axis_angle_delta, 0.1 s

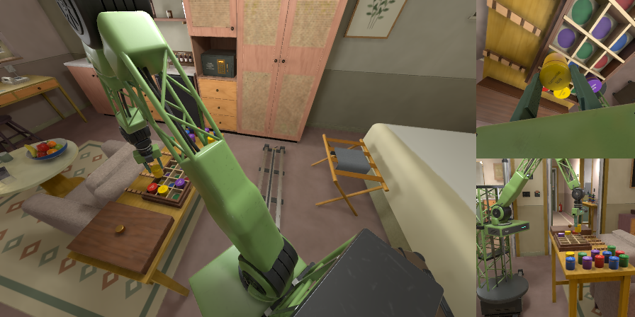R 718 169 125, 0 -1 -100, -8 -100 1, 49. Base. Camera 6 147 754, 58 -42 -70, -59 -81 0

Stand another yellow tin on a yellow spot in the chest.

position: -0.7 0.7 -0.6; rotation: 0.61 0.79 0.05 0.3; gripper: 3.9
base: 0.0 0.0 0.0
